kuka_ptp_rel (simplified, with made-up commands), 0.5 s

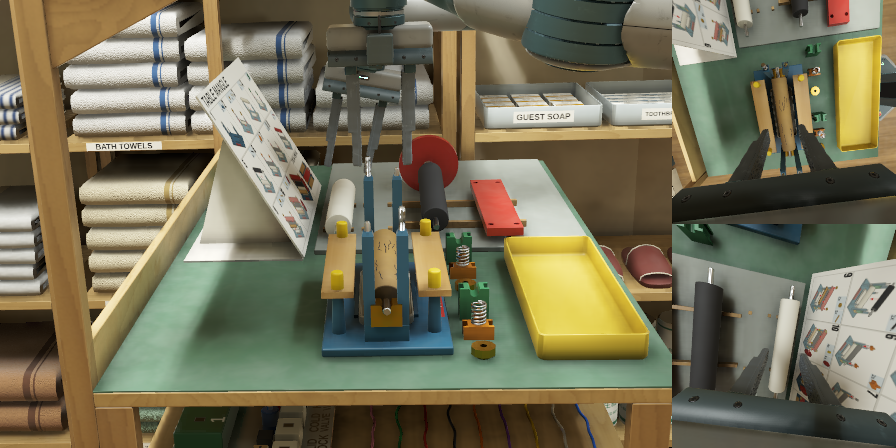R joints 88 41 -86 69 82 -82 -65, 787 -364 113, 20 1 -98, 98 6 20, 56. L joints 97 9 -83 66 93 -100 -29, 707 13 217, 0 0 -100, -100 -7 0, 52. Torso joints 650. Base. Camera 639 1187 504, 11 -95 -31, -99 -10 -4

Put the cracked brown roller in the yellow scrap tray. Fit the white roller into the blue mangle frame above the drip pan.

R: PTP_REL {A1 -4.46, A2 -1.77, A3 -1.60, A4 -4.35, A5 -1.25, A6 6.11, A7 -1.53}
L: PTP_REL {A1 -4.08, A2 0.84, A3 -1.52, A4 2.15, A5 -2.63, A6 3.58, A7 0.81}
SET_torso({t1 1.5})
